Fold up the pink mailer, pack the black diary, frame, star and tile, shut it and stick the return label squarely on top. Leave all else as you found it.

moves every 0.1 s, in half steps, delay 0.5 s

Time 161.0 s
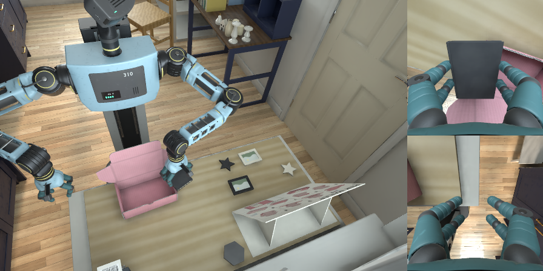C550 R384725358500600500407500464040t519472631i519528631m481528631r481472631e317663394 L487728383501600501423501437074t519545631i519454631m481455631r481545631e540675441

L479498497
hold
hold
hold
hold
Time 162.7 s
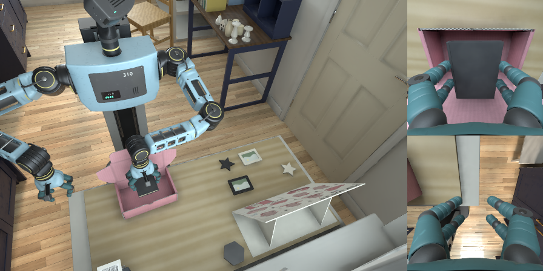C550 R384725358500600500407500464040t519472631i519528631m481528631r481472631e317663394 L459727375500600500409500460074t519545631i519454631m481455631r481545631e520676421

L500602504
L502580503
L502552503
hold
L499508503t500489500i500517499m500517499r500485500
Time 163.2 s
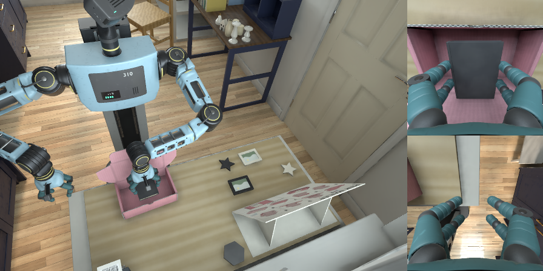C550 R384725358500600500407500464040t519472631i519528631m481528631r481472631e317663394 L459736376500600501409501459074t519545631i519454631m481455631r481545631e519681422

Lt500496500i500506500m500506500r500495500
L501500502t500501500i500499500m500499500r500501500
Lt500503500i500497500m500497500r500503500
Lt500505500i500495500m500495500r500505500
Lt500509500i500492500m500492500r500508500
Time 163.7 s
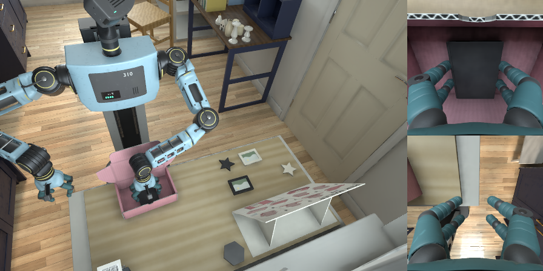C550 R384725358500600500407500464040t519472631i519528631m481528631r481472631e317663394 L459754376500600501409501460074t519545631i519454631m481455631r481545631e517687424

Lt500507500i500494500m500494500r500506500
Lt500503500i500497500m500497500r500503500
L501494502t500504500i500495500m500495500r500505500
L501466502t500514499i500486499m500486499r500514499
L502432503
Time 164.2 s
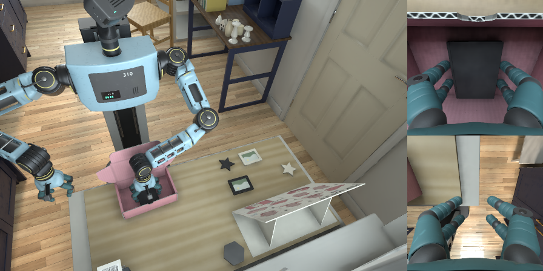C550 R384725358500600500407500464040t519472631i519528631m481528631r481472631e317663394 L459754376500600500409500460082t519549631i519450631m481451631r481549631e517687424

L512394504
L530376507500502500500
L570390513
R502498503498500501500 L611422517
L640458522502502499500
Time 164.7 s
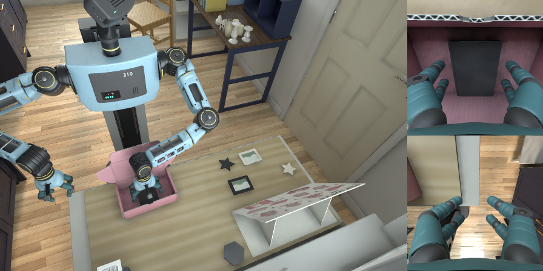C550 R384725358500600500407500464040t519472631i519528631m481528631r481472631e317664394 L459751376500600500409500460108t519562631i519439631m481439631r481561631e517686424

L655482524
L659494527502502499500
L661498526502502499500
L659500527
L659500527502502499500
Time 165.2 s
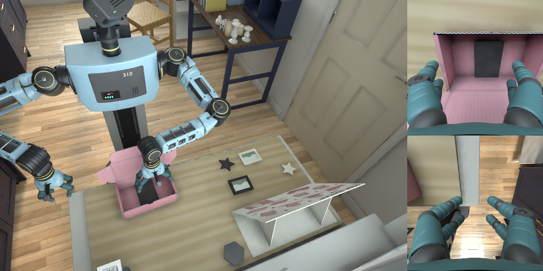C550 R384725358500600500407500464040t519472631i519528631m481528631r481472631e317663394 L471730378500600499408500460112t519568630i519432630m481432630r481568630e528677427

L659500527
L659500527500502500500
L659500527499502498500
L659500527499502498500
L658498525501502497500
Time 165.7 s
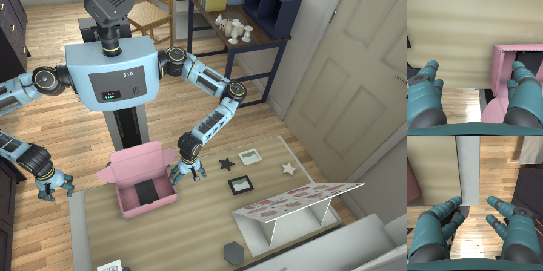C550 R384724359500600500407500464040t519472631i519528631m481528631r481472631e317663394 L502729383500600500408500462112t519568630i519432630m481432630r481568630e544672447

L651498525
L627498521499502498500
L596500517499502498500
L556498510
hold
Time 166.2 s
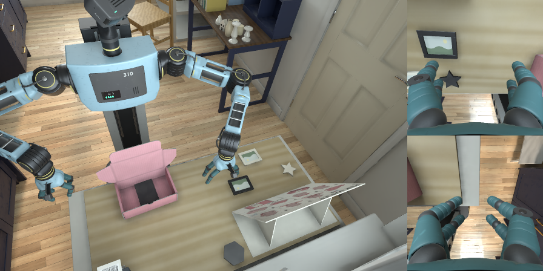C550 R385724359500600500407500464040t519472631i519528631m481528631r481472631e317664394 L537729388499600500407499464112t519568630i519432630m481432630r481568630e550667464

hold
hold
hold
hold
hold
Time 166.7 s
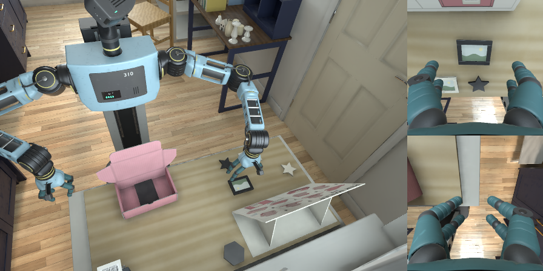C550 R385724359500600500407500464040t519472631i519528631m481528631r481472631e317664394 L563729393499600500406499465112t519568630i519432630m481432630r481568630e551665468

L497500502
hold
hold
L498498501
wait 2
L499520498t500499500i500503501m500502501r500497501
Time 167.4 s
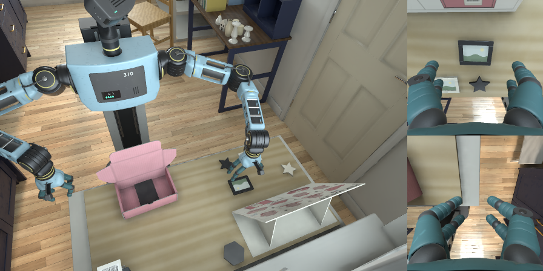C550 R385724359500600500407500464040t519472631i519528631m481528631r481472631e317664394 L563729393500600500406500465112t519568630i519432630m481432630r481568630e551665468

L500542496500502500500t500494502i500510503m500509503r500490503
L503570493500504500500t500499500i500503501m500503501r500497501
L502588492500506500500t500500501i500499500m500499500r500502500
L503598493t500502500
L501598497499504498500
L500578500
L498554501t500494500i500506500m500506500r500493500
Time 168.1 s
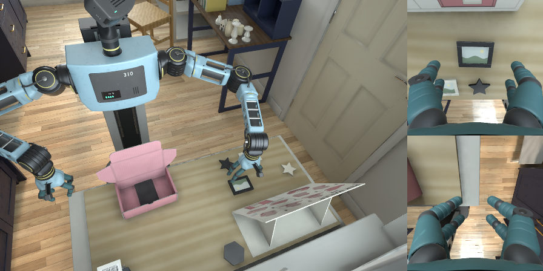C550 R385724359500600500407500464040t519472631i519528631m481528631r481472631e317664394 L563734392500600500406500465112t519565631i519436631m481436631r481563632e551666467

L499528503t500488500i500513500m500512500r500487500
Lt500487500m500512500
Lt500489500i500511500m500511500r500489500
Lt500498501i500504501m500504501r500496501
L498498501t500493502i500514503m500512503r500488503
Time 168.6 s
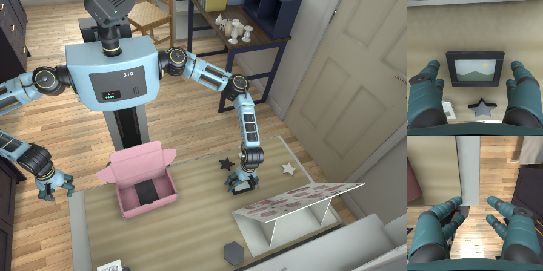C550 R385724359500600500407500464040t519472631i519528631m481528631r481472631e317664394 L564753391500600501405500468112t519567631i519434631m481434631r481567631e549673462

Lt500487502i500523503m500521503r500480503
Lt500486502m500521503r500479503
hold
Lt500487502
L498494501
L500466500
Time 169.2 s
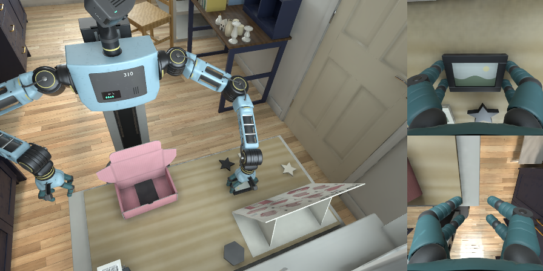C550 R385724359500600500407500464040t519472631i519528631m481528631r481472631e317664394 L564756391500600500405500468096t519556631i519444631m481444632r481556631e548675461

L498432501
L490392499
L474370500e515452519
L435382494
L393412488
L361450482
L345474480
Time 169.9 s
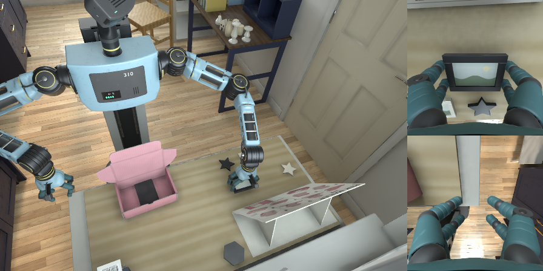C550 R385724358500600500407500464040t519472631i519528631m481528631r481472631e317664394 L563749391501600500405501468095t519555631i519444631m481445632r481556632e549673463

L340490479
L338494480
L336496481
L336496481
L337498483e460518414
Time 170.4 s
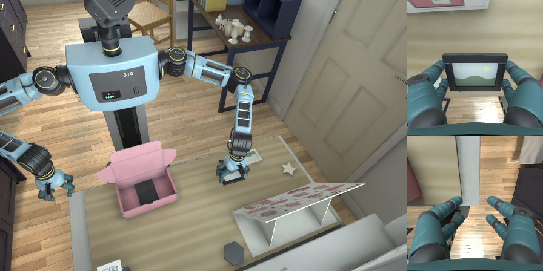C550 R385724359500600500407500464040t519472631i519528631m481528631r481472631e317664394 L545729388501600500405501468095t519555631i519444631m481445632r481556632e551666465

L339498482
L339496482
L339496482
L341496480
L345496480
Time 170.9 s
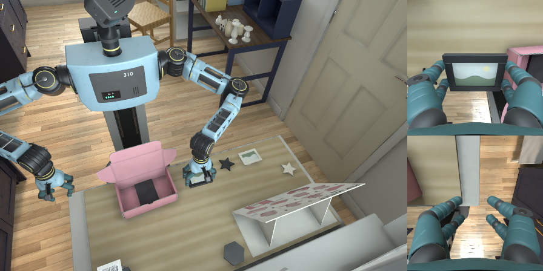C550 R385724359500600500407500464040t519472631i519528631m481528631r481472631e317664394 L510728383501600500405501468095t519555631i519444631m481445632r481556632e547670452

L370496486
L401496490
L443498496
hold
hold
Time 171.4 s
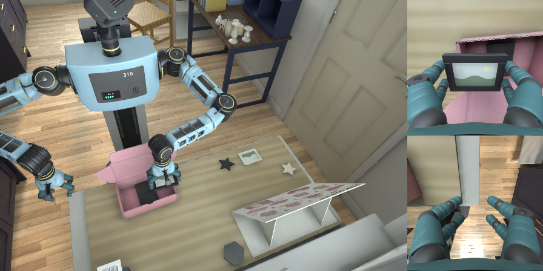C550 R384724358500600500407500464040t519472631i519528631m481528631r481472631e317664394 L475728378501600501405501468095t519555631i519444631m481445632r481556632e533674431

hold
L501498502
hold
hold
hold
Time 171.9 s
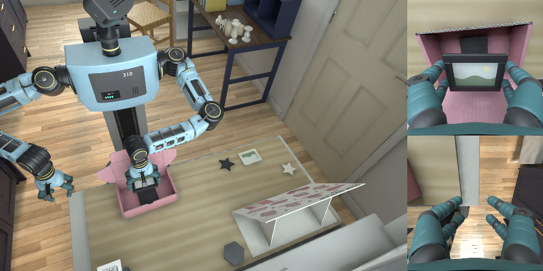C550 R384725358500600500407500464040t519472631i519528631m481528631r481472631e317664394 L458727375501600500405501468095t519555631i519444631m481445632r481556632e520676420

L504498502
hold
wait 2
L502518503
L502540503
L502566503
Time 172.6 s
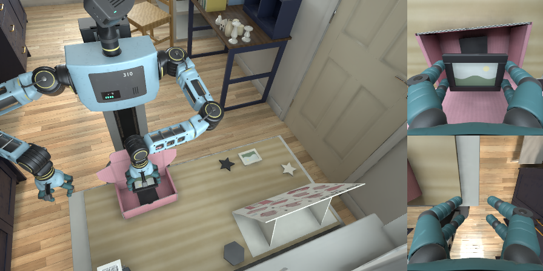C550 R384725358500600500407500464040t519472631i519528631m481528631r481472631e317664394 L459727375500600500405500468095t519555631i519444631m481445632r481556632e520676420

L501582502
L501592502
L499592503
L500572504
L502546503
L502522503
